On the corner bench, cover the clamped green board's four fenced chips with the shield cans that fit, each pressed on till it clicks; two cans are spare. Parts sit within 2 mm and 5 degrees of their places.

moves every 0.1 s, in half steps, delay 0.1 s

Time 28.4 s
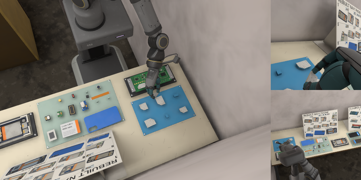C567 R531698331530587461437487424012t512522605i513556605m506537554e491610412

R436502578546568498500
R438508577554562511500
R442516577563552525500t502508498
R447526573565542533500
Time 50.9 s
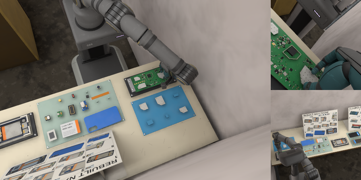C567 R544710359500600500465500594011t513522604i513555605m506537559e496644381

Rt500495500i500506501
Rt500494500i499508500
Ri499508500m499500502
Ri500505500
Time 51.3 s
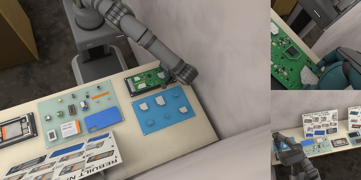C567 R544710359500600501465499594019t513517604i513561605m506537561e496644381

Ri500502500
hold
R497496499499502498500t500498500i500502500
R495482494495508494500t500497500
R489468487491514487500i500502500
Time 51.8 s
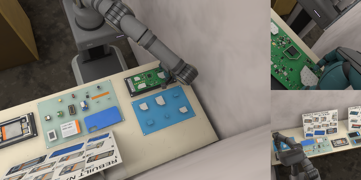C567 R544710359500600500465500594024t512514604i513565605m505537562e496644381

R481458480485526478500
R474458470478536469500
R469464464474548461500
R464470458472556456500
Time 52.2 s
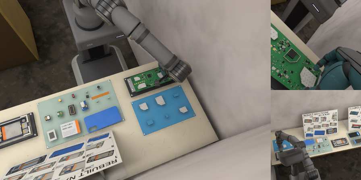C567 R542705356510599492478511597026t512512604i513566605m505537562e489634381

R461478452474562452500
R458482447479566452500
R456486442485568456500
R455490435494572461500
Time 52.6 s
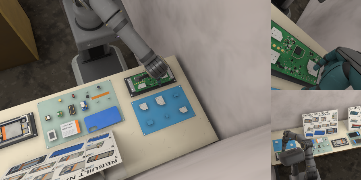C567 R537701349528592473513525596027t512512604i513566605m505537562e473620384

R456494433506574471500
R456498428518576478500
R458502429530574489500
R461506430539572498500
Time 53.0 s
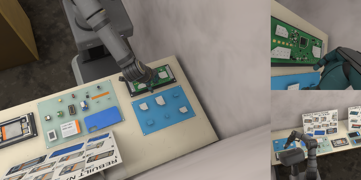C567 R530700337528589464555516582027t512512604i513566605m505537562e462616385

R465510433546570507500
R469514437549566514500
R470522439552564519500
R474528442552560524500
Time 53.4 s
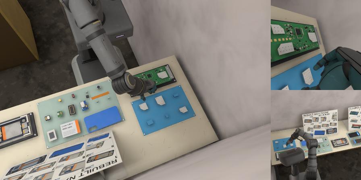C567 R525702329516596477578502563027t512512604i513566605m505537562e462620381

R479538452545550523500
R482544464534538519500
R489536478521524512500
hold
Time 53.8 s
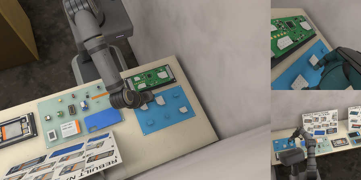C567 R521707323502600498591499542027t512512604i513566605m505537562e466629375

hold
hold
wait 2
R498512501498500501500
R497524499
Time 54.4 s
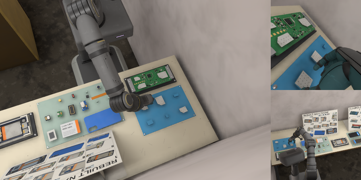C567 R521709322500600501592500538027t512512604i513566605m505537562e467632373

R497532499
R499532498
R500524500
R500518500
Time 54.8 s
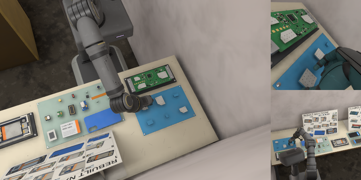C567 R521713322500600500593500538027t512512604i513566605m505537562e467633373

hold
hold
hold
Rt500506500i500495500
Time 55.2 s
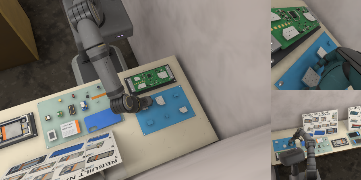C567 R521715322500600500592500538027t512512604i513566605m505537562e467634372

hold
hold
Rt500504500i500495500
Rt500504500i500495500
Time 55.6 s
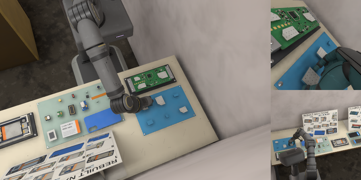C567 R521715322500600500592500538020t512517604i513564605m505537562e467634372

Rt500504500i500495500
Rt500504500i500494500
Rt500499500
Rt500502499i500496499
Rt501506498i501492498m501500498
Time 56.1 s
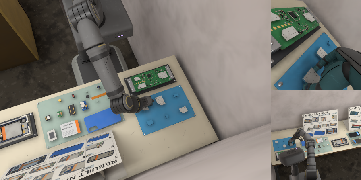C567 R521715322500600500592500538017t512520605i512562606m505537562e467634372

R497502499t501508498m501500497
R497496499
R497490499t500506499m500500497
R497482499m500500497
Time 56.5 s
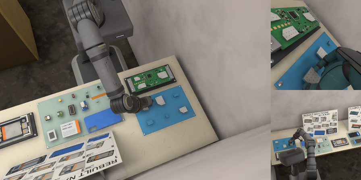C567 R521715322500600500592500538015t513521604i513561605m506537560e467634372

R500474500
R500468500
R500472500m500500497
R500480500
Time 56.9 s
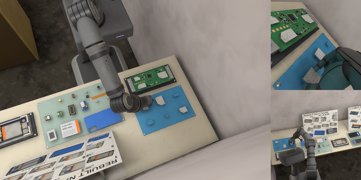C567 R521712322500600500592500538016t512521604i513561605m506537557e467633373

hold
hold
hold
hold
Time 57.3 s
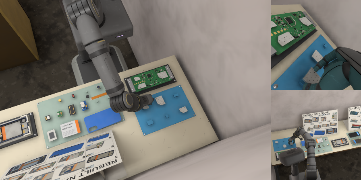C567 R521710322500600500592500538016t512521604i513561605m506537554e467632373

R499482507491490495500
R501464515485480492500e494464523
R501452529471466486500
R502452541462454481500
R502460550452444479500
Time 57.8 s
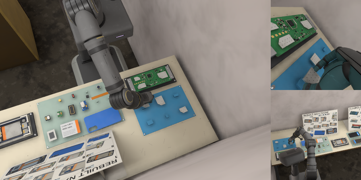C567 R521706323503600494589500545016t512521604i513561605m506537554e466628376

R505468555448438481500
R506476557448434485500
R507480559452432493500
R508484561455428500500
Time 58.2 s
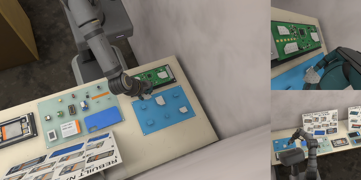C567 R522701330518594472573507568016t512521604i513561605m506537554e461618383

R509486563461426508500
R509490563471424519500
R510494562483424529500
R514498560495424536500
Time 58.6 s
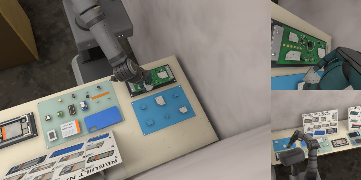C567 R524699339529587461543525587016t512521604i513561605m506537554e461612389

R514500556507428541500
R514504551516430546500
R512508547524434548500
R512516543528436548500
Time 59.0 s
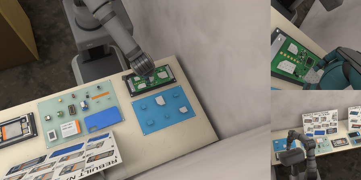C567 R526699348525592471503529596016t512521604i513561605m506537554e468614388

R511524541532440547500
R511534535531448540500
R509542527525460532500
R503534516517474521500
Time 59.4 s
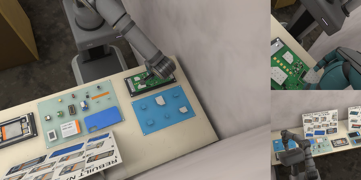C567 R528702355508599492467511594016t512521604i513561605m506537554e479625382

R502522508
hold
hold
hold
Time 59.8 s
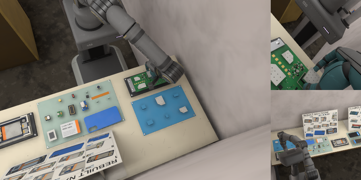C567 R528706358500600500456500590016t512521604i513561605m506537554e485632380

hold
R500510500
R499518498
R499524498
R499522498
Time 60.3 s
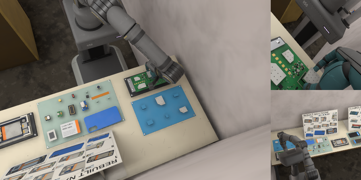C567 R528708358500600500456500590016t512521604i513561605m506537554e485633380

R500518500
R498512501t501505499i500495499m500501500
Rt500502500i500498500m500501500
Rt500499500i500501500m500499500
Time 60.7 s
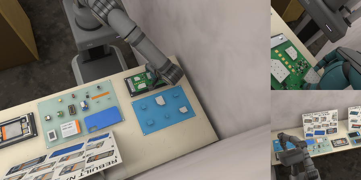C567 R529710358500600500456500590016t512521604i512561605m506537554e486634379

Rt500499500i500501500m500499500
R499500498t500498500i500502500
Ri500502500
hold
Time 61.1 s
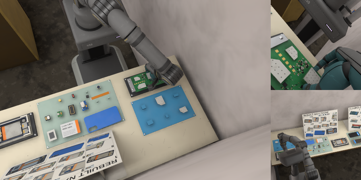C567 R528711358500600500456500590018t512519604i512562605m506536554e486634379

hold
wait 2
R499498503502510499500i500502500
R500496504502520499500t500502500i500498500m500500508
R502496504502520499500t500504500i500496500
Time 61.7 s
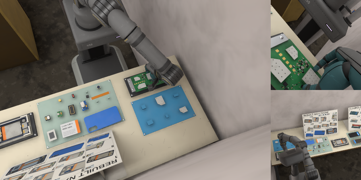C567 R528711358500600500457500590019t512518604i512564605m506536554e485634379

R502496504500514500500
Rt500499500i500496500
Rt501500500i501500500
Rt501507499i501494499m500500499
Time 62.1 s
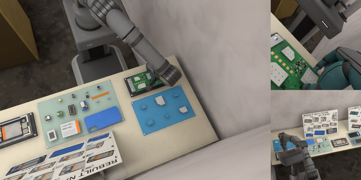C567 R529710358500600500464500593016t512519604i512560605m506536562e485633379

Rm500500498
R497506499
R497512499t500507498i500495499m500500498
R497520499t500507498i500495499m500500498
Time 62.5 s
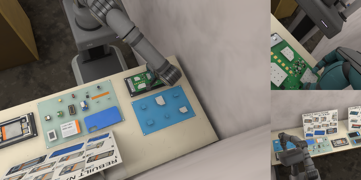C567 R529710358500600500465500594012t513522604i513557605m506536560e485633379

R497524499t501508498i501494499
Rt501509499i501493499m500500498
Rt501510498i501492498
R500514500t501511498i501491498m500501498
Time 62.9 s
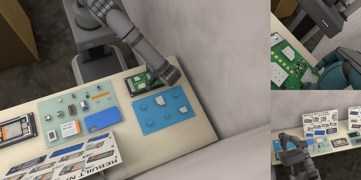C567 R529711358500600500465500594011t513522604i513556604m506536558e485633379

R499508498
R499502498t502513497i502490498m500501498
R499498498t501514496i502489497
R497498499t501514496i502488497m500500498
R497496499t501515496i502487496
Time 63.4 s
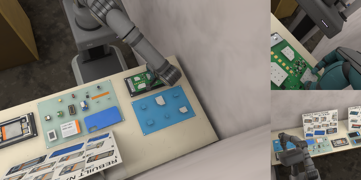C567 R529711358500600500465500594009t513524604i513555604m506537556e485633379

Rt501513496i501488496m500500498
Rt501510497i501491497
Rt501507498i501494498
Rt501504499i501497499
Rt500502500i500499500
Rt500501500m500500501
Rm500500502
Ri500501500m500500503
Rt501500500m500500502
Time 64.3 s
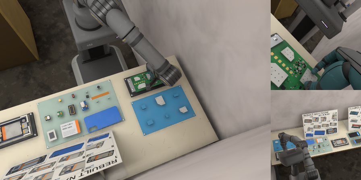C567 R529710358500600500465500593009t513524604i513555605m506537555e484633379

Rt500496500i500504500m499500502
Rt500492500i500507500m500498504
Rt500491501i500507501m500498504
Rm500500505
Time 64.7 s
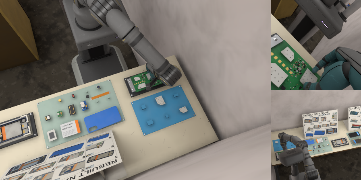C567 R529710358500600500465500593015t513520604i513560605m505536558e484633379

hold
Rt500499500
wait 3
R500490500499500498500t500496500i500504500
R500472500496500496500t500490500i500510500
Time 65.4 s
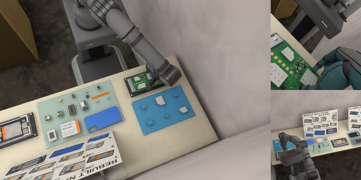C567 R529710358500600500465500593022t513516605i513563606m505537562e484633379

R503444496488500488500t500485500i500515500
R504412494478500478500t500482500i500517500
R506392490468500467500t500482498i500517498
R508382489462500459500
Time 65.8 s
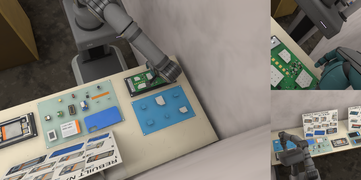C567 R530702357506600494465508593048t512499605i513581606m505537562e480624383

R509390491462500459500
R509408491467500465500
R505434493474500475500
Rt500499500
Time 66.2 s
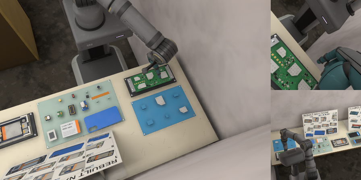C567 R531688356524594477468530590059t513490603i513587604m505537562e473613391

hold
hold
hold
hold
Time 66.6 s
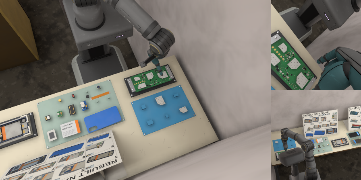C567 R532683355530591470471538588060t512489603i513587604m505537562e470610395

hold
hold
hold
hold
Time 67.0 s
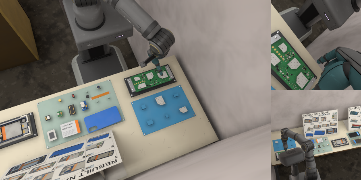C567 R532683355530591470471538588060t512489603i513587604m505537562e470610395

hold
hold
hold
hold
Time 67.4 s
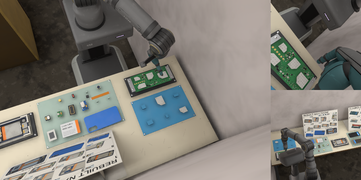C567 R532683355530591470471538588060t512489603i513587604m505537562e470610395

done
